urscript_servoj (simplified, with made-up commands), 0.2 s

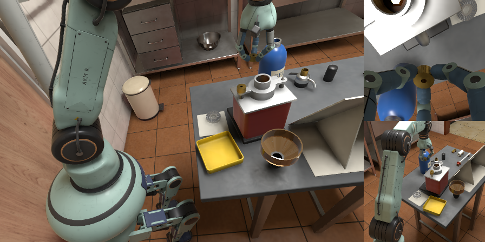R joints 1 20 73 1 78 -108, 523 -3 229, -4 1 -100, -29 96 2, 19, tips 0 -18 146, 15 9 146, -16 9 146. Torso joints 143. Base. Camera 150 -439 583, 15 66 -73, 89 -41 -20
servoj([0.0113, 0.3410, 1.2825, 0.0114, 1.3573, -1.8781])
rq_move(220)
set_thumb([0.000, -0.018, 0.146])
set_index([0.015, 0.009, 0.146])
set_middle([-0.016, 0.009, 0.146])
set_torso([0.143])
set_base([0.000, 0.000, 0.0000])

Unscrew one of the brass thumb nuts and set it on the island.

servoj([-0.0725, 0.3300, 1.3858, -0.0039, 1.2618, -1.3693])
rq_move(247)
set_thumb([0.000, -0.003, 0.138])
set_index([-0.004, -0.003, 0.135])
set_middle([0.003, -0.003, 0.136])
